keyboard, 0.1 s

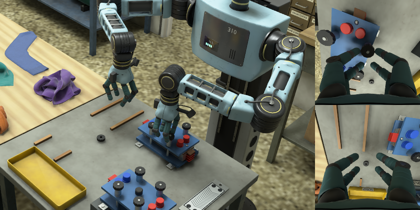R -45 980 1399, 0 100 0, 81 0 -58, 38, tips 18 -27 130, 19 27 131, -19 26 131, -19 -27 131. L 116 1016 1263, 0 100 0, -41 0 -91, 32, tips 18 24 130, 19 -24 131, -19 -15 128, -19 15 128. Base. Camera 1125, 5 58 81, 100 -9 0

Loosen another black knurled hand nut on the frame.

L> d4 w3 e12 z2 middle 0 -1 1 ring 0 1 1
